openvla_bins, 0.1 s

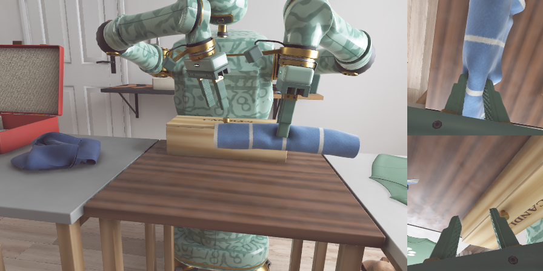R 33 -82 692, 29 84 45, -59 -21 78, 44. L 155 -14 547, -13 95 28, 16 -26 95, 24. Base. Camera 272, 2 -97 -26

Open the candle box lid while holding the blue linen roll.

128 128 128 128 128 128 101 128 128 128 128 128 128 38 125 128 128
